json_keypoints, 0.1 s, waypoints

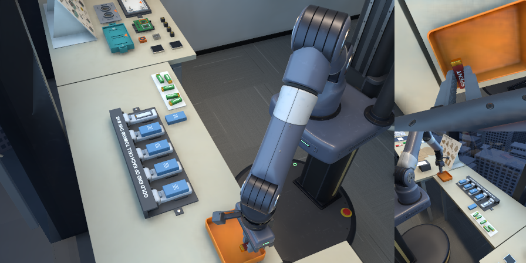R 507 238 60, -1 0 -100, -21 -98 1, 15. Base. Camera 863 532 933, -38 -57 -73, -83 55 0
{"arm": {"points": [508.1, 238.2, 180.1, 510.8, 254.7, 60.0, 503.4, 220.5, 60.2]}, "base": [0.0, 0.0, 0.000]}

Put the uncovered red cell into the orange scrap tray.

{"arm": {"points": [507.8, 238.3, 176.2, 510.0, 252.4, 56.2, 503.6, 223.1, 56.3]}, "base": [0.1, 0.1, 0.000]}
